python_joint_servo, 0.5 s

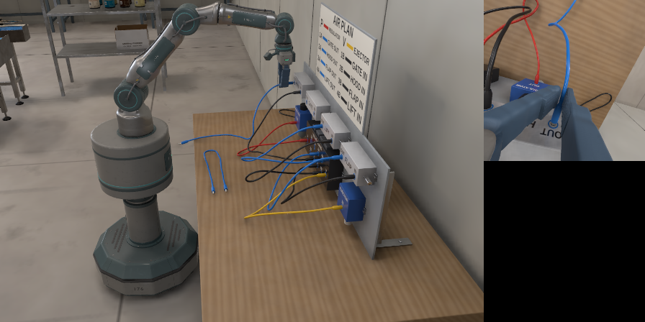R joints 4 35 64 0 81 -11, 676 -48 1022, 2 0 -100, -11 99 0, 8. Torso joints 50. Base. Camera 487 -1783 1663, 1 87 -50, 100 -1 -1
arm.servo_j([0.074, 0.603, 1.113, 0.001, 1.405, -0.184])
arm.gripper.move(0.008)
torso.move(0.050)
base.move(0.000, 0.000, 0.000)

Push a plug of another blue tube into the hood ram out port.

arm.servo_j([0.072, 0.625, 1.074, 0.001, 1.423, -0.181])
arm.gripper.move(0.000)
